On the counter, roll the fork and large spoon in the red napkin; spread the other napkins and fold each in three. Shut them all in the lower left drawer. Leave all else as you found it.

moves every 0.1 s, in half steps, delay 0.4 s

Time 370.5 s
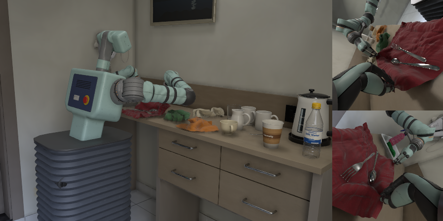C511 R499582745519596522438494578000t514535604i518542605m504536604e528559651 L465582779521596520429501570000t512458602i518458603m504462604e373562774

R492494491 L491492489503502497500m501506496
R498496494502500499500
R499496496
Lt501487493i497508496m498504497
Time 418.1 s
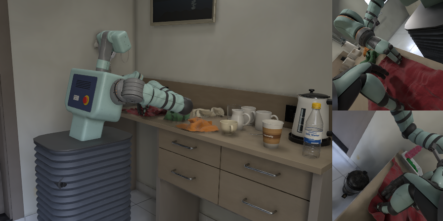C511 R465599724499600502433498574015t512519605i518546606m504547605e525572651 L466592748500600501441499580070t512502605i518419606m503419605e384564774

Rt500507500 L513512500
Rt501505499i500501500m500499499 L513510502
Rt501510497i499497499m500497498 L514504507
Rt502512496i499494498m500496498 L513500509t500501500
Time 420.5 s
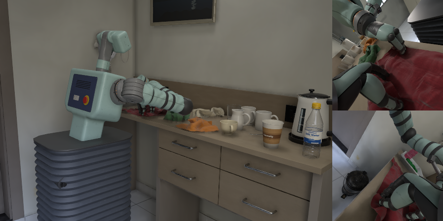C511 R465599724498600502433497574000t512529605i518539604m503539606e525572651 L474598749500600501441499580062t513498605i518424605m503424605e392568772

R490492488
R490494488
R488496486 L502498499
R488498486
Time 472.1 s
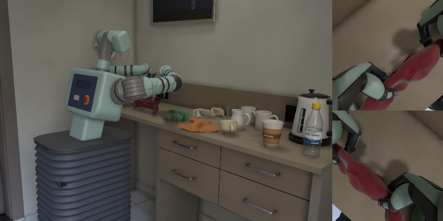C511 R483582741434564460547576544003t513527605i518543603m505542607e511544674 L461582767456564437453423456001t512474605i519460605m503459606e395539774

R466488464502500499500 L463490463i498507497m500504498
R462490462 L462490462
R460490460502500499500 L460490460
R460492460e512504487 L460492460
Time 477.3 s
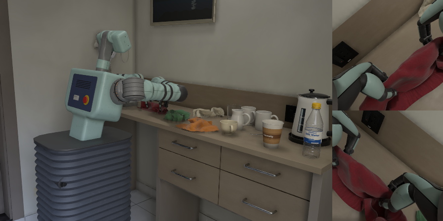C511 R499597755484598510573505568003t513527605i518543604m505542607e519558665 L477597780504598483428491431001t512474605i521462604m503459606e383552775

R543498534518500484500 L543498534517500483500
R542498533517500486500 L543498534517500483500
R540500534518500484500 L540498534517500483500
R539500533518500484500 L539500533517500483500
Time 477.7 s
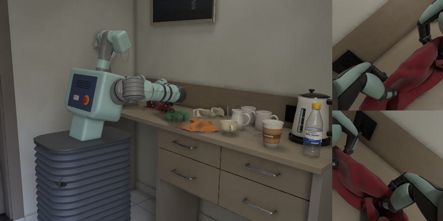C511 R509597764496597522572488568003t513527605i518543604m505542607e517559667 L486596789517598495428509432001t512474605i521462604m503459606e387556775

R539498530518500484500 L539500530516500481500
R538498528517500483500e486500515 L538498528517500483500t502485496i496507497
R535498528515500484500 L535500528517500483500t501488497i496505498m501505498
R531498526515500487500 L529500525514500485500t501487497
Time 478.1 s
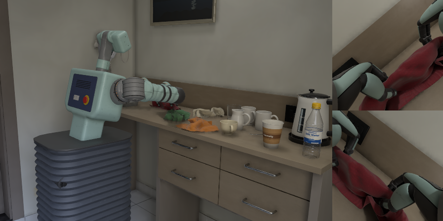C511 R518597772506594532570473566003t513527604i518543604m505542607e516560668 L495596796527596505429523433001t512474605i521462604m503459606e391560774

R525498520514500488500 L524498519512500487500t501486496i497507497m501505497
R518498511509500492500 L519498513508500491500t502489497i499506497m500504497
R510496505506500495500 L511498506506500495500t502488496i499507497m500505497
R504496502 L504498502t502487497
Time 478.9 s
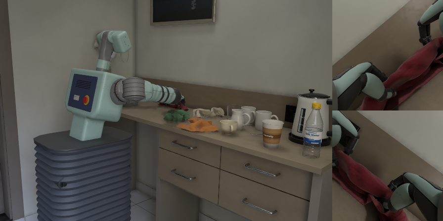C511 R530597782521585548563450560003t513527604i518543604m505542608e510562672 L507596807544588520435546439001t512474605i518461604m503459606e399568771

Rt500505498i500505501m499502498 Lt501492498i500498501m500496500
Rt500488501i500521503m499523501 Lt501511500i502474504m500482501
Rt500475500i500532501m499533498 Lt501523500i500463502m500466501
Rt500473500i500528500m501529499 Lt501528499i500464499m501471499
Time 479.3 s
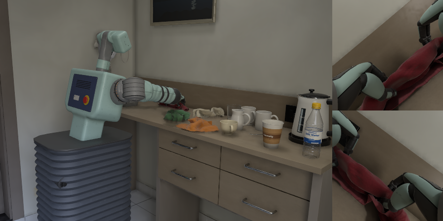C511 R530597782521585548563450560003t513527604i518543604m504542608e510562672 L507596807544587520436547439001t512474605i517461604m503459606e399568771

Rt500478500i500517499m501515498 Lt500521499i499478497m501482499
Rt499480499m502508499 Lt500518498m500490498
R500504497t499480498 Lt499516498m500495499
Rt498480498 Lt499516498
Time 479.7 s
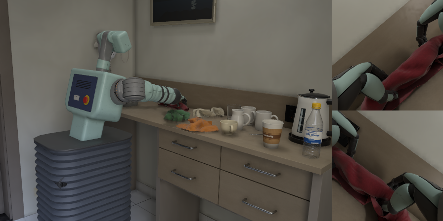C511 R530596782521585549563450560042t514516605i518571606m502570607e510562672 L507596807544587520436547439041t513486605i518432609m503432607e399568771

Rt497479497 Lt499516498
Rt497479497 Lt499516498
Rt497479497 Lt499515497
R500508500500500500500t496480496 L500506500t499515497
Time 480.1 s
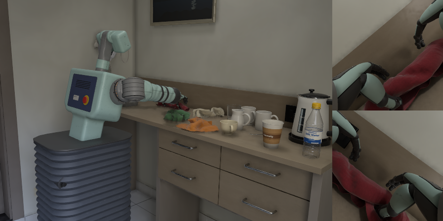C511 R530595782521585549563450560055t515509605i518577606m504577606e510561672 L507595806544587520436547439058t513493605i518423605m504423605e399567771

Rt496480496
R499510498t496480495 L500506500
R497508497t496481495
Rt496482495 L500504497t498512498
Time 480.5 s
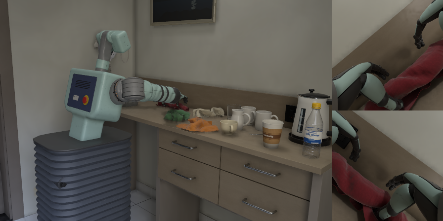C511 R530594782521585548563451560061t514503605i518577606m504577606e510561673 L507595806544587520435546439063t514498604i518422605m504423605e399567771

R500508497t496484495 Lt498511498
Rt496486495 L499504498t498509498
R500508497t496489496 L499504498t499507498
R500506497t496491496 L499502498t499505498
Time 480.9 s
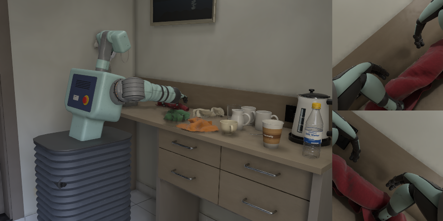C511 R530594782521585548563451560066t513499604i518577606m504577606e511561672 L507594806544588520435546439066t513501604i518422605m504423605e399567771

Lt499504498
R499504496 L499500498
R499502496t497494498 Lt498505499
L499498498
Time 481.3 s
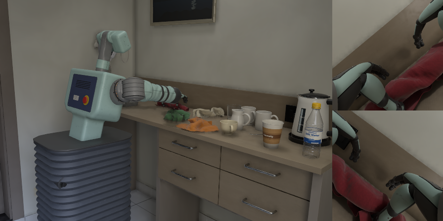C511 R530594782521585548563451560069t513496603i518577606m504577606e511561672 L506594806544588520435546439067t513502603i518422605m504423605e399567771

Lt498504499
hold
hold
hold
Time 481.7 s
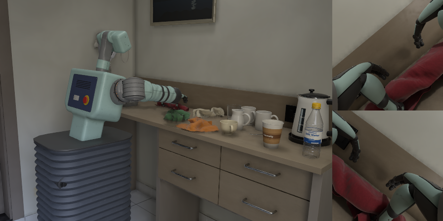C511 R530594782521585548563451560071t512494601i518577606m504577606e511561672 L506594806544587520435546439068t513503602i518422605m504423605e398567771

hold
hold
hold
R499502496 L499498498
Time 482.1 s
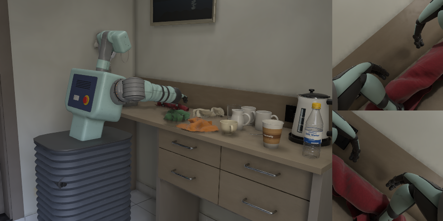C511 R530594782521585548563451560071t511493601i518577606m504577606e511561672 L506594806544587520435547439068t512504602i518422605m504423605e398567771

R498502494 L497498497t499502500
R495500494t499496499 L496496495
R493496492 L493492492
R491494489 L491490489
R490490488 L490488488t501497502
R488484486t501502502 L490484485t501494502
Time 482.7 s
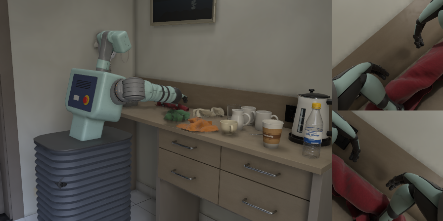C511 R529594781521585548563451560071t511493601i518577606m504577606e512561672 L506594806544587520435547439069t512504602i518422605m504423605e398567771

R487480485498500501500t502508504 L488480486498500501500t501494502
R486472483497500505500t502510504 L487472485495500504500
R487464482495500507500t502509503e510478496 L486464483494500505500
R485460476492500507500e513474494 L483462480495500507500
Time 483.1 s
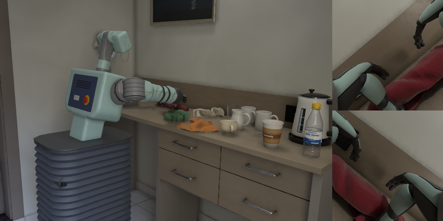C511 R528593780521585548563450560075t510490600i518577606m504577606e513561670 L505593804544587520436547439070t511505602i518422605m504423605e396567772

R482460468492500507500e515478490 L479460473495502510500
R481460453488502508500 L470460462493506514500
R480458438482502507500 L464462455493510517500
R478458429481502509500 L461464449492512518500
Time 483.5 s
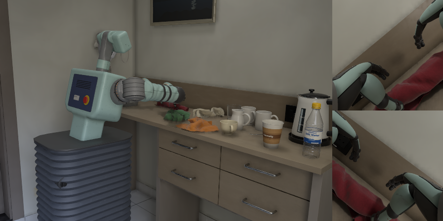C511 R524586777518587546565454561066t512499604i518577606m504577606e517557668 L501587801542589518434543438064t512499604i518422605m504423605e392562773

R477458425481502509500 L459464446490512519500
R479460423479502510500e523466472 L459466446490512519500e481456503
R480462425479502510500e522462473 L460468447492514518500
R482470421484500506500 L465472451495514515500
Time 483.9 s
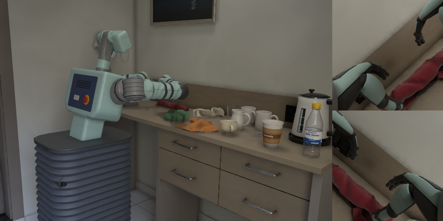C511 R520578765514592537568464564064t513501605i518577606m504577606e522552662 L494579793533594511427533440064t512499604i518422605m504423605e387554775

R486480417487498503500 L469480455498516513500
R489484414488496505500 L473484457499518511500
R488488413490494504500 L473488457499518508500
R489490411490494504500 L475490458499518508500
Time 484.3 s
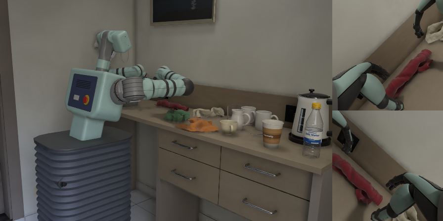C511 R515570749508597524570477568064t513501605i518577606m504578606e528545654 L484572781521598503418519446064t512499604i518422605m504423605e382545776

R491490413490494504500 L476490460499516508500
R491492413491494502500 L476490460501516507500
R491492413490494501500 L475490458502518509500
R491490413489494502500 L473490460501518510500
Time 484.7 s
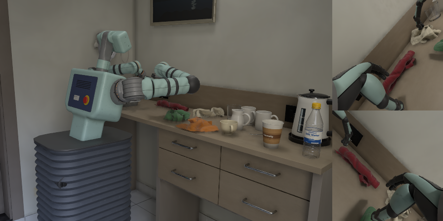C511 R512567730506598517568483572064t513501605i518577606m504578606e534541641 L478570772514599501411513457064t512499604i518422605m504423605e378542775

R489490414490494504500 L474490461499516508500
R489492417490494504500 L477490461499516508500
R490492421491494502500 L479490463501516507500
R492492436494494502500 L481492469500514506500
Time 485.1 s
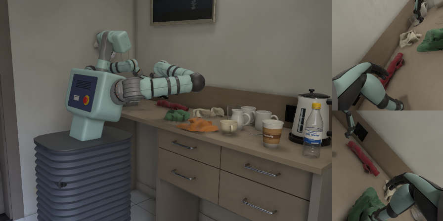C511 R510566710505599511564489576064t513501605i518577606m504578606e537536626 L472568764508600501405508469064t512499604i518422605m504423605e376539775

R492494448494496502500 L485494476500510506500
R495494464494498502500 L490496485500506503500
R497494479 L492496491500504503500
hold
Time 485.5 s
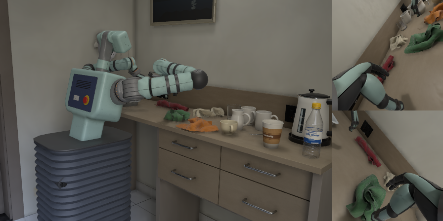C511 R508564693503600506561494579064t513501605i518577606m504578606e537532611 L467567756502600500402502481064t512499604i518422605m504423605e374537775

hold
R499498498
hold
hold
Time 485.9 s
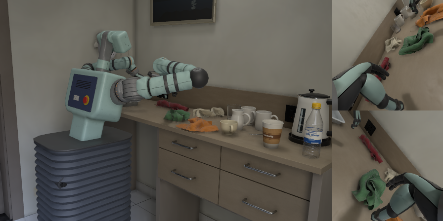C511 R507564686502600503559497580064t513501605i518577606m504578606e537530606 L465566753500600500401500485064t512499604i518422605m504423605e374536774

hold
hold
R498498501
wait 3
R500496494500496500500t500504500i500495500m500495500 L504498489500504500500t500493500i500505500m500506500
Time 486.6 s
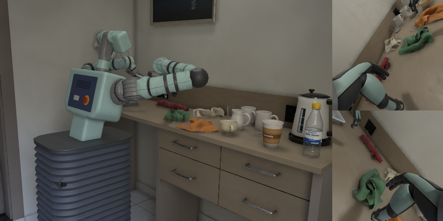C511 R507564686501600503560497580064t513501605i518577606m504578606e537530606 L465566753500600500401500486064t512499604i518422605m504423605e374536774

R503496492500494500500t500509500i500490500m500489500 L510500481500510500500t500487500i500511500m500511500
R509498487500490500500t500510500i500489500m500489500 L519502467500516500500t500487500i500512500m500512500
R516498481500486500500t500509500i500496500m500495500 L529504454500522500500t500488500i500512500m500512500
R520498477500482500500t500502500i500497500m500497500 L535506443500528500500t500499500i500501500m500501500
R522496476502480499500t500502500 L539506438499532498500t501495500i500503500m500501500
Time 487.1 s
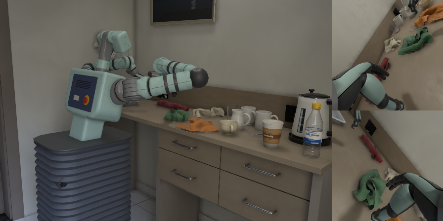C511 R508564686501600503559497581063t513501605i518577606m504577606e537531605 L466566752500600500401500487062t512498604i518423605m504423605e375536775

R520496475502480499500i500497499m500498499 L539506438499532498500t500499500i500504500m500504500
R519498476500480500500t500506499i500495499m500497499 L537508439500532500500t500496500m500505500
R519498476500480500500t500500499i500499500m500499500 L537508439500532500500t500499500i500502500m500502500
R520498475500480500500t500501499i500501500m499501500 L538506440500532497500t500494499i500503499m500501499
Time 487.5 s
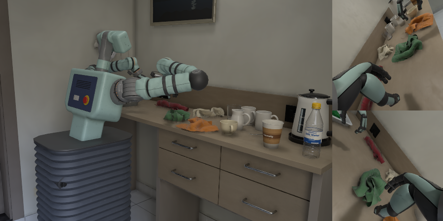C511 R512564682501600503548497588044t513511605i518567606m504567606e534532593 L473568741499600500400499506037t512486604i518435605m504436605e387540775

R520498475498480501500t500499500 L538506440500530497500t500499500i500501500m500501500
R519498476498480501500 L537508442500530500500t500498500i500503500
R522498476499478498500 L537512445500530500500t500494499i500505499m500503500
R523502478500476497500 L535516446499528498500t500500501i501500500m500501500
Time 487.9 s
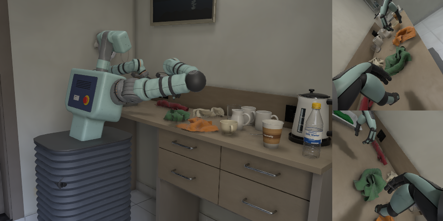C511 R516564677501600503534496594038t513514604i518564605m504565605e529531581 L482570728499600500405499531031t513483604i518439605m504439605e402544773

R524506479500472500500 L533522450499524498500i500498500
R524508479500470500500 L534526454499522498500t500503501
R526508478500468500500 L536528456499522498500
R526508478500468500500 L533528456500520500500
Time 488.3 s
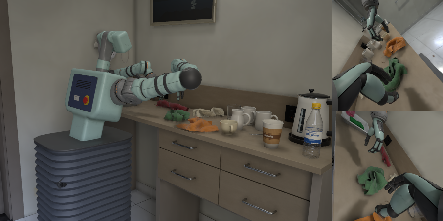C511 R521564672500600503521497598040t513513604i518565605m503566605e524528575 L490573716499600501413499550026t513480604i517442605m504440605e412547769

R524508479502470499500 L530526458502520499500
R521508482500474497500 L527522464500518497500
R514504488499480498500 L519516473499512498500
R506502492500488500500 L511508485499506498500
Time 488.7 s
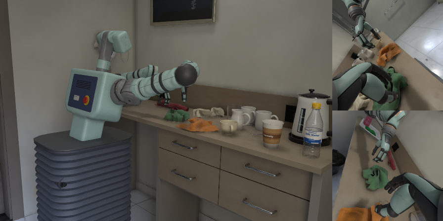C511 R527566667499600503498497600040t513513604i518565605m503566605e520524570 L498579706499600500424500565027t513481605i518441605m504441605e424552763

L502502493
L497498500500502500500
hold
L497496500
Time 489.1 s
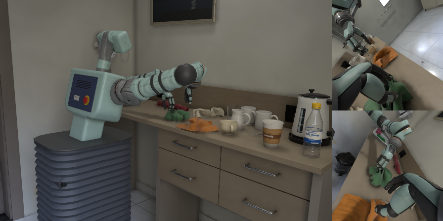C511 R532569664499600503479497598040t513513604i518565605m503566605e519524570 L505584698499600500433500574027t513481605i518441605m504441605e432556756

hold
hold
L496496501
hold
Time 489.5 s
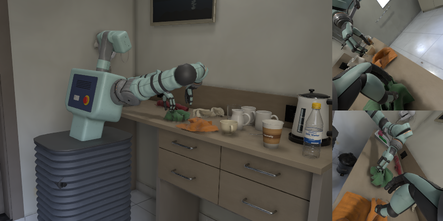C511 R532569663499600503477496597040t513513604i518565605m503566605e519524570 L506585697499600500434500575027t513481605i518441605m504441605e433557755

R496496501
L496498501
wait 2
L497502500502498499500t500498499
L496508498502496499500t500493499i500502500m500501500
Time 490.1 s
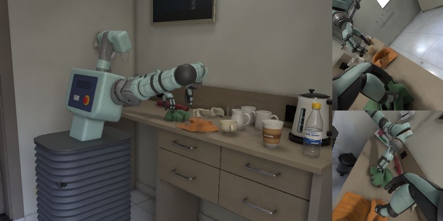C511 R532569663499600503477496597040t513513604i518565605m503566605e519524570 L505585697500600500434500575027t513481605i518441605m504441605e433557756

L495514497500496500500t500498500i500501500m500502500
L496520495500496500500t500498500m500501500
L496522495t500494498i500504499m500502499
L496522498500498500500t500499500i501500500m499500500
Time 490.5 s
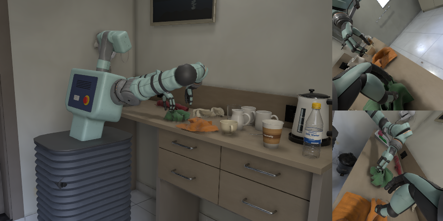C511 R532569664499600503477496597040t513513604i518565605m503566605e519524570 L505585697500600500434500575027t513480605i518441605m504441605e432557756

L497522500t500496499i500503500m500501500
L497522500t501494499i500504500m500502500
L497522500t500504501i500500501m500500501
L497522500
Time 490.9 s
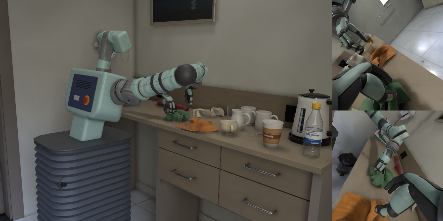C511 R532569663499600503477496597040t513513604i518565605m503566605e519524570 L505590696500600501432499573021t513476604i517442605m504443605e432560756

L497518500
L497512500i500499500
hold
Lm500499500
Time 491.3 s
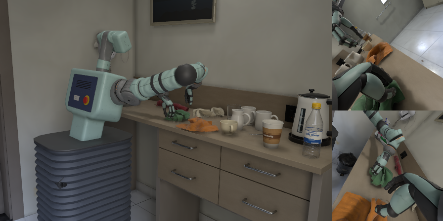C511 R532569663499600503477496597040t513513604i518565605m503566605e519524570 L505597696500600500431499573016t513473604i518445605m503444605e431565755

hold
hold
L496502501t500495500i500505500m500504501
hold
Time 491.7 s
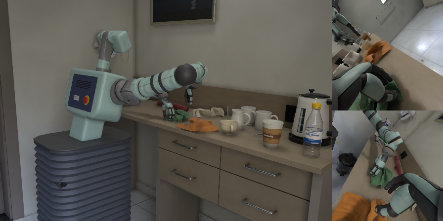C511 R532569663499600503477496597040t513513604i518565605m503566605e520524570 L505599696500600500431500573021t513478605i518444605m503444605e431566755

Lt500495500i500505500
Lt500495500i500506500m500505500
Lt500495500i500505500m500505500
Lt500495500i500506500
Lt500495500i500506500m500504501
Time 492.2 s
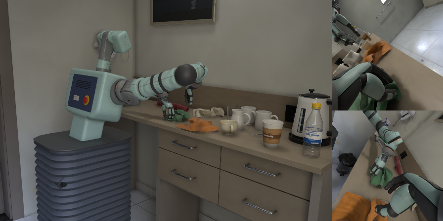C511 R532569663499600503477496597040t513513604i518565605m503566605e520524570 L505599696500600500431500573013t513474605i518448605m503448605e431566755

Lt500494499i500507499m500504500
Lt500493499i500508498m500505500
Lt500493500i500507498m500505500
Lt501498499m500505500
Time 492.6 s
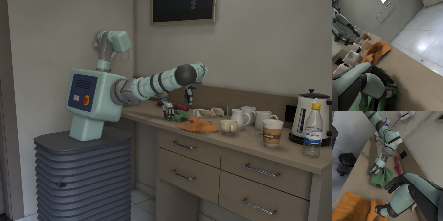C511 R532569663499600503477496597040t513513604i518565605m503566605e520524570 L505598696500600500431500573006t512471605i518452606m503452605e431566755

L498504501m500506499
Lt501492498i499503499m500502499
Lt501487497i499505498m501502498
Lt502482495i498507497m501503498
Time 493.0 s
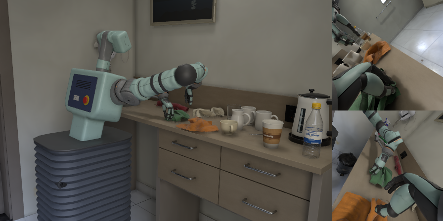C511 R532569663499600503477496597040t513513604i518565605m503566605e520524570 L505598696500600500431499573000t512469606i519457606m503456606e431565755

hold
L498504501
R499498498
hold
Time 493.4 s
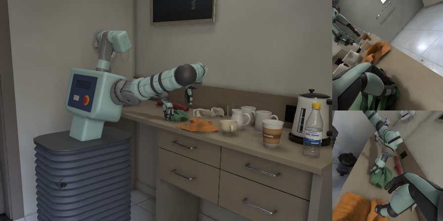C511 R532569663499600503477496597040t513513604i518565605m503566605e520524570 L505598696500600501431499573000t512469606i519457606m503456606e431565755

hold
hold
hold
hold
hold
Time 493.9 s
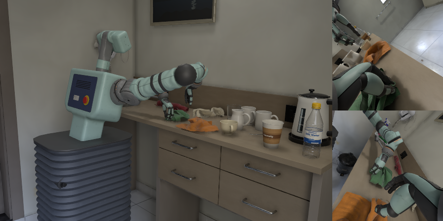C511 R532569663499600503477496597040t513513604i518565605m503566605e520524570 L505598696500600501431499573000t512468606i517456606m504456606e431565755

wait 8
L497494503t502480493i499511496m500506497
L497484503t502479492i499512495
L495468507
L492454509
L489452515
L487454519499498498500
L487454522
L487456525500498500500
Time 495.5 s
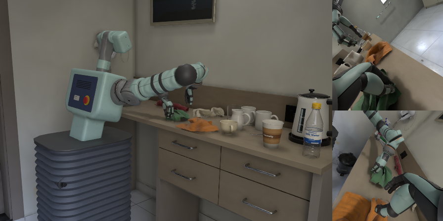C511 R533569663499600503477496597040t513513604i518565605m503566605e519524570 L505595697500600500431499573000t511467605i516456606m503457605e431563756

L488456523
L487456522500498500500e491482508
L486458523
L487458522500498500500
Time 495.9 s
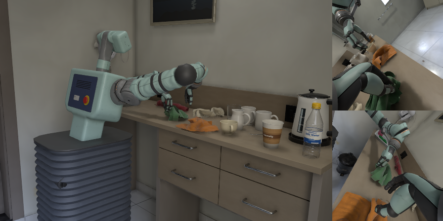C511 R532569663499600503477496597040t513513604i518565605m503566605e519524570 L502584702500600500431500572000t511467605i515456606m503457605e428556760

L490466519
L492476512
L495488507
hold
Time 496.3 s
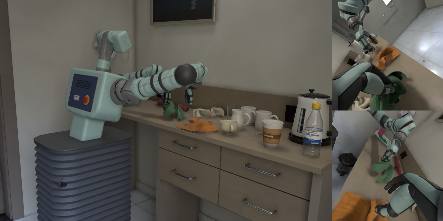C511 R532569663499600503477496597040t513513604i518565605m503566605e519524570 L500575707500600500429500571000t511467605i515456606m503457605e425551762

L497496500
hold
hold
L497498500
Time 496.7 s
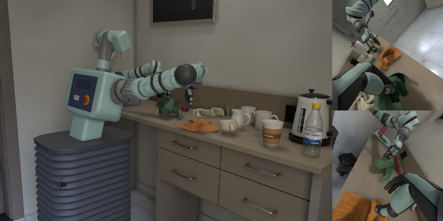C511 R532569663499600503477496597040t513513604i518565605m503566605e519524570 L499571709500600500429500571000t511467605i515456606m503457605e424549763

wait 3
L494486508497498497500
L487472519495494494500
L478456530491492489500
L473442542488490486500
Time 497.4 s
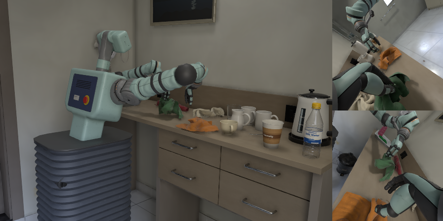C511 R532569663499600503477496597040t513513604i518565605m503566605e519524570 L499571709500600500429500571000t511467605i515456606m503457605e424549763

L471438546487490485500
L471436546486490483500
L471434546486488483500
L473432545486488483500
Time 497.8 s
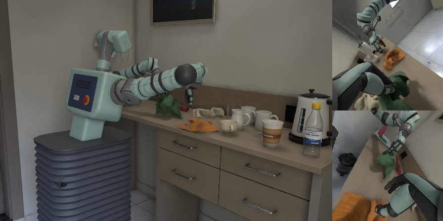C511 R532569663499600503477496597040t513513604i518565605m503566605e519524570 L496562716508600494425510566000t511467605i515456606m503457605e417547767

L470432542487488482500
L469432540487488479500
L469430537486488478500
L469432535487488479500
